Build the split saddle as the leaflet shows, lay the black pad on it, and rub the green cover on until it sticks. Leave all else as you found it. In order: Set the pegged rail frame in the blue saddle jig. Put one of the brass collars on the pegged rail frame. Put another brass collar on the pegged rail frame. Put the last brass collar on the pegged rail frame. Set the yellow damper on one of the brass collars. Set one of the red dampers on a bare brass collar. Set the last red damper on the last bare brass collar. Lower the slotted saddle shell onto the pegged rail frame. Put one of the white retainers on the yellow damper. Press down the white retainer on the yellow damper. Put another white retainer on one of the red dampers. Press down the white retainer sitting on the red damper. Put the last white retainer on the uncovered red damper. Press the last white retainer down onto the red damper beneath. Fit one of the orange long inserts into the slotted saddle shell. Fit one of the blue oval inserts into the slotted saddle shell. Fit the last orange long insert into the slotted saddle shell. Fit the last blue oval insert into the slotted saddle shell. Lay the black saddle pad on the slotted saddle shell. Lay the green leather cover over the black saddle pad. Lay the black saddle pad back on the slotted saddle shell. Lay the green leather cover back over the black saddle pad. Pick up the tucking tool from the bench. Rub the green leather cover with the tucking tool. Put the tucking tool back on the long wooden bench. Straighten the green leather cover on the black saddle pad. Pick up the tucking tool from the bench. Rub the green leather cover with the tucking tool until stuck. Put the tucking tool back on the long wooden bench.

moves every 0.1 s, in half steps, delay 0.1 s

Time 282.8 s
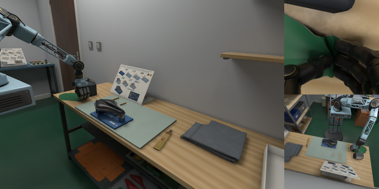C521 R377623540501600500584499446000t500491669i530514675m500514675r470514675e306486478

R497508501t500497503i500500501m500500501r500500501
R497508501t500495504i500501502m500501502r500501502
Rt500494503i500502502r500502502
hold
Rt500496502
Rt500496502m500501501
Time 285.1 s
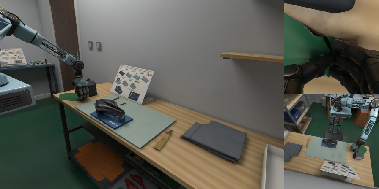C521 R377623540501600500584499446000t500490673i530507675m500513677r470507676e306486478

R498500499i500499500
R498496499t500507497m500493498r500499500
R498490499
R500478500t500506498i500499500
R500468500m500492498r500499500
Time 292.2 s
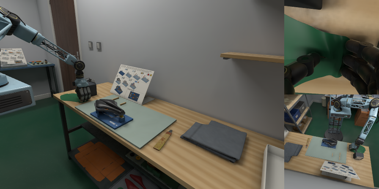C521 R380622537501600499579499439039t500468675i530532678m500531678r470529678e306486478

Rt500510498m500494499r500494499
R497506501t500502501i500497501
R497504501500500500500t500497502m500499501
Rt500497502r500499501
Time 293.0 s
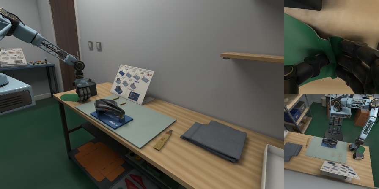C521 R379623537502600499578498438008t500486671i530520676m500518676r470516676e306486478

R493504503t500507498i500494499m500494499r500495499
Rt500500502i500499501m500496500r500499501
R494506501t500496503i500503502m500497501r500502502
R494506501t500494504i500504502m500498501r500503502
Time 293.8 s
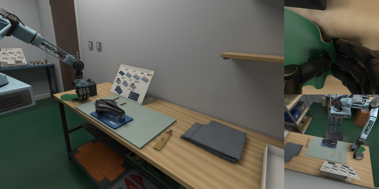C521 R378623538502600499579498438006t500486673i530515677m500515677r470512677e305486477

Ri500502501r500502501
Rt500496502i500502501
Rt500503501m500491498
Rt500518493m500485494
Rt500517493m500485493
Rm500486493
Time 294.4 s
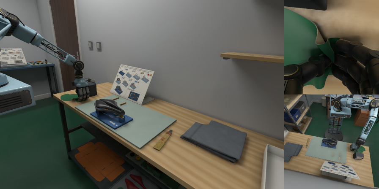C521 R378623538502600499579498438000t500490673i530515677m500513676r470513677e305486477

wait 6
R498506499
R498502499
R498500499
R500496500
R501490498
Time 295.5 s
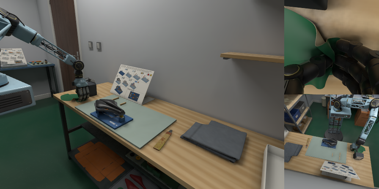C521 R378622538502600499579498438000t500490673i530516677m500513676r470513677e305486477

R501486498
R500480500
R500476500
R500470500e494486491
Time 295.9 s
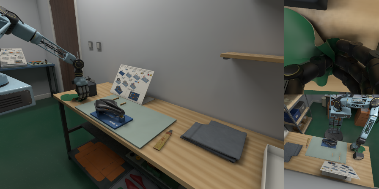C521 R378618538501600499579498438000t500491673i530516677m500513676r470513678e305483476

R500464500e492484490
R500458500e495478490
R501458498
R501474498
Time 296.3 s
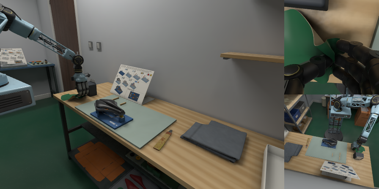C521 R378610538501600499579498438000t500490673i530516677m500513676r470513678e304478474

hold
hold
hold
R500496500
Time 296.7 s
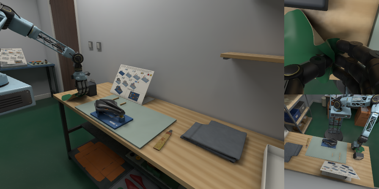C521 R378609538501600499579498438000t500491673i530516677m500513676r470513678e304477474

R502480497
R502460494
R502444489e493466481
R502438489e492464479
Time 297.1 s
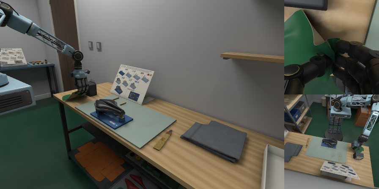C521 R378601537501600499579498438000t500490673i530516677m500513676r470513678e303472471

R505432489e495460478
R505430489e496456476
R505428489e496460476
R504430490e498462477
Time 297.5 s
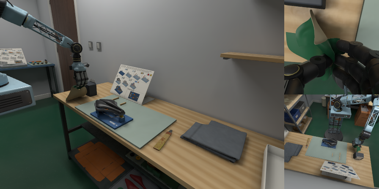C521 R379586534501600499579499438000t500490673i530516677m500513676r470513678e302463466

R504430490e499462476
R505428492m500485493e501462477
R506430490e501464477
R507430493e502466478
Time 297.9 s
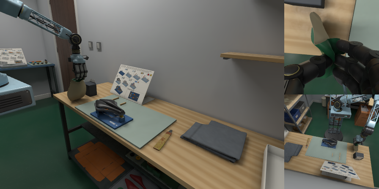C521 R380571532502600499579498438000t500491673i530516677m500513676r470513678e302454460

R504438493e501470479
R504444493e502474482
R503454495
R503466495
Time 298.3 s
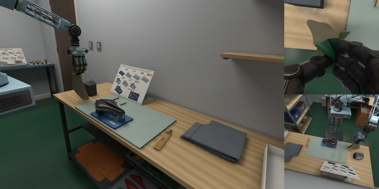C521 R381559531502600499579498438000t500491673i530516677m500513676r470513678e302448456

R501482498
hold
hold
hold
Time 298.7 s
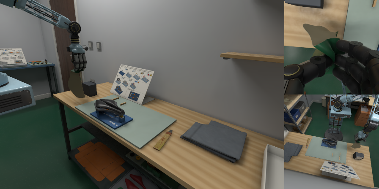C521 R381556531501600499579498438000t500491673i530516677m500513676r470513678e302447455

hold
hold
hold
hold
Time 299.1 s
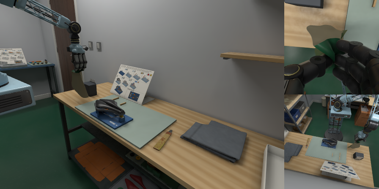C521 R381557531501600499579498438000t500491673i530516677m500513676r470513678e302447455

hold
hold
hold
hold
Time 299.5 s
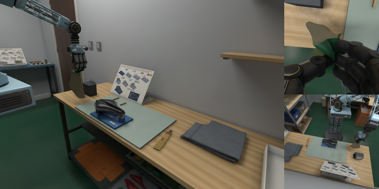C521 R381557531501600499579498438000t500491673i530516677m500513676r470513678e302447455

hold
hold
hold
R485498512
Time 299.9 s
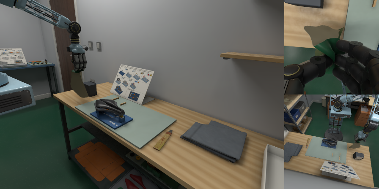C521 R381557531501600499579498438000t500491673i530516677m500513676r470513678e302447455

R470498526
R453498537e482520503
R445498546e479524503
R436498552e481524504
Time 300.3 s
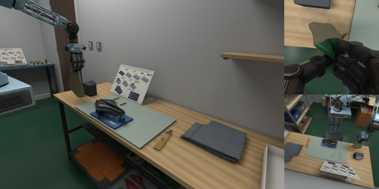C521 R372556538502600499579498438000t500491673i530516677m500513676r470513678e299451455

R431496556e482524505
R429498557e484526506
R429500559e486528510
R431500560e490528512
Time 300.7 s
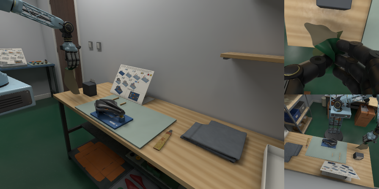C521 R357556551502600498579498438000t500491673i530516677m500513676r470513678e295457457

R431500560e493530515
R431500560e496532517
R433502561e500534522
R435504561e504534524
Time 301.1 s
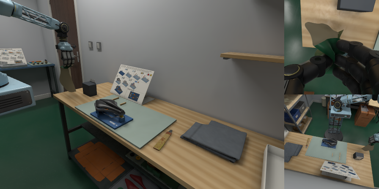C521 R342556564502600498579497438000t500491673i530516677m500513676r470513678e294464461

R439506559e506536525
R446504551
R456502543
R467500533
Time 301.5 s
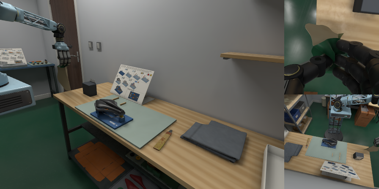C521 R330557575502600498579497438000t500491673i530516677m500513676r470513678e296471466

R478504524
R488514511
R500528500
R515538488
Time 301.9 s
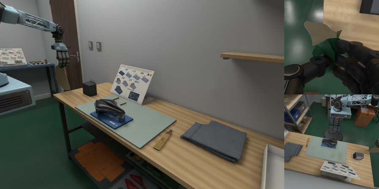C521 R327560578501600498579498438000t500491673i530516677m500513676r470513678e297474468

R526544478e486510496
R532546473
R535550470
R539550468
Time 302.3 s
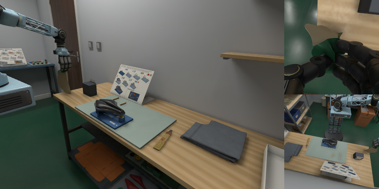C521 R333570573501600499579498438000t500491673i530516677m500513676r470513678e295476467

R541552465
R541554465m500485493
R544554464e493512500
R545556462e493516503
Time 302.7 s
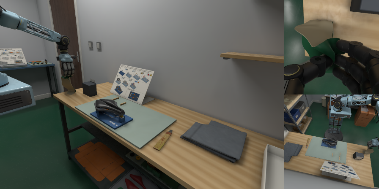C521 R342582566501600499579499438000t500491673i530516677m500514676r470513678e294477467

R545556460
R546556461
R545556462
R544556464e504518509
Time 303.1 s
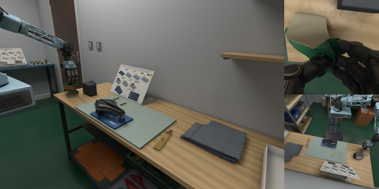C521 R352594558501600499579499438000t500491673i530516677m500514676r470513678e295478468

R542556463
R541552465
R543548466
R540546466
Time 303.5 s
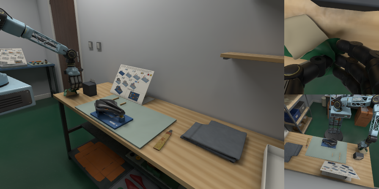C521 R361606550501600499579498438000t500491673i530516677m500514676r470513678e297481471

R536544469e509520513
R532538473
R529536476
R523530482
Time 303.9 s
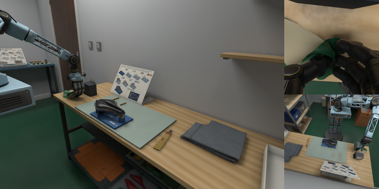C521 R368615544501600499579498438000t500491673i530516677m500514676r470513678e299485473

R522526483
R516522486
R511518490
R508508495
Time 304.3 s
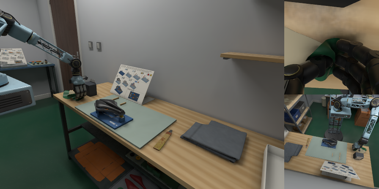C521 R371620541501600499579498438000t500491673i530516677m500514676r470513678e301486475

R504502498
hold
hold
R500496500
R501480498500504500500e494492494
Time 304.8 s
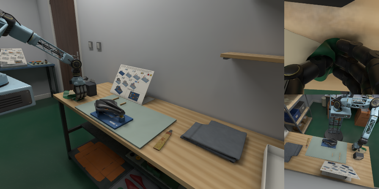C521 R372621541501600499579498438000t500491673i530516677m500514676r470513678e301486475

R502460497500508500500e490482489
R503446495500510500500e491470485
R504438493500510500500e494464484
R503434492500510500500e493462481
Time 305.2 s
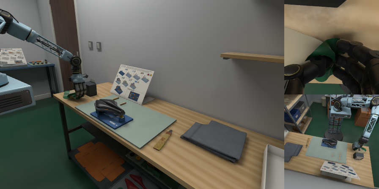C521 R372612540501600499575498434000t500491673i530516677m500514676r470513678e300480472

R500432496500512500500e493462481
R499432497497512501500e493466481
R497432501498512499500e493468481
R494434501498512499500e493468481
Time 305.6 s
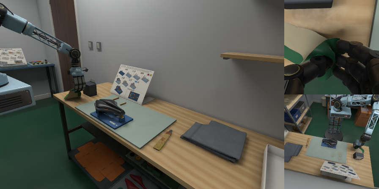C521 R372597539501600499569498428000t500491673i530516677m500514676r470513678e298472468

R496432502500512500500e495470482
R495432504499512502500e495472482
R492434505499512502500e495474482
R492438505500510500500
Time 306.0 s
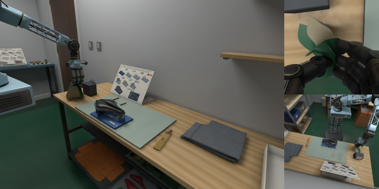C521 R371582540501600499562499421000t500491673i530516677m500514676r470513678e296466464

R493446503498510499500
R495454504498508499500
R496466502499506502500
R497482501
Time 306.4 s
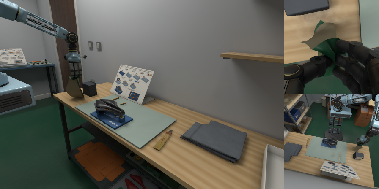C521 R370571541501600498557498418000t500491673i530516677m500514676r470513678e296461461

R500492500500502500500
hold
R500500500
hold
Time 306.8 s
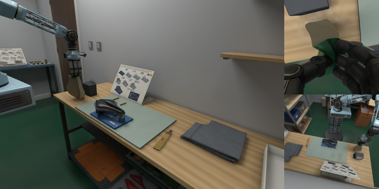C521 R369570541501600498555498417000t500491673i530516677m500514676r470513678e296461461

hold
hold
R511500490500508500500
R522502481500514500500e501504503
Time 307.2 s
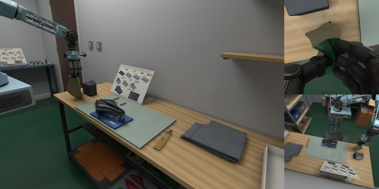C521 R369570541501600498555498416000t500491673i530516677m500514676r470513678e296461461

R530504474500518500500e502504504
R535508470500518500500e505502503
R539512465500516500500e508500505
R542516463500510500500e512498507
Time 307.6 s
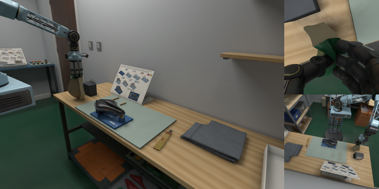C521 R376571535501600498544498410000t500491673i530516677m500514676r470513678e297461461

R541518465e514498509
R541522465500502500500e515500510
R540524464e516504512
R539528465
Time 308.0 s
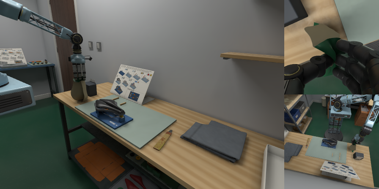C521 R385576527500600499540499408000t500491673i530516677m500514676r470513678e300461464

R535532468498496499500
R533532471498492499500
R527530477500490500500
R522526481500492500500
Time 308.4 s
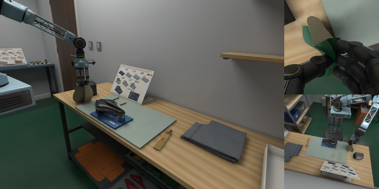C521 R392582521500600498544498410000t500491673i530516677m500514676r470513678e305462467

R514516490
hold
hold
hold
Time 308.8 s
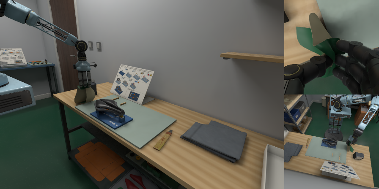C521 R395585519501600498546498411000t500491673i530516677m500514676r470513678e306462468

hold
hold
R512516489497496498500
R523532479493490496500e504526517
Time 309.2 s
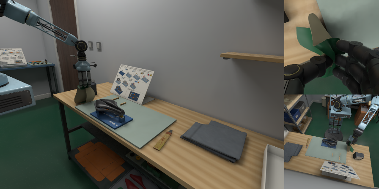C521 R395585519501600498547498412000t500491673i530516677m500514676r470513678e306463468

R529542476493488496500e508534521
R532544475493488496500e509534523
R533546474490486494500
R533548474488486493500
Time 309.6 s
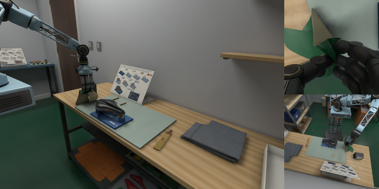C521 R401595513505600492554491416000t500491673i530516677m500514676r470513678e308471473

R532548475489486491500
R532548475491486492500
R532546475491486492500e501544517
R528544478493486493500e500544514
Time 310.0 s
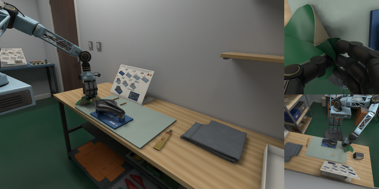C521 R409605508511598485562481424000t500491673i530516677m500514676r470513678e310480477

R525540480493486493500
R523536482495486492500
R519530486497488493500
R515524488496492495500
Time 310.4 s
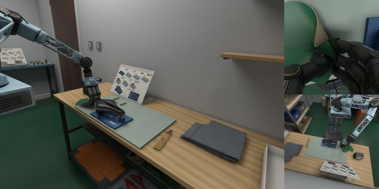C521 R414614503518597482568474432000t500491673i530516677m500514676r470513678e310486480

R511516493497494498500
R509512496500494500500
hold
hold
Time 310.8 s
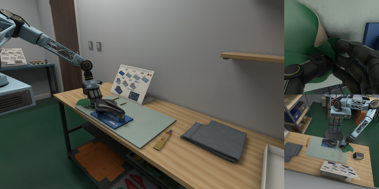C521 R416617502520596481571473435000t500491673i530516677m500514676r470513678e311488481

hold
Rt500489503m500503502r500503500
Rt500483504i500504501m500508503r500507501
Rt500477503i500507500m500513502r500510500
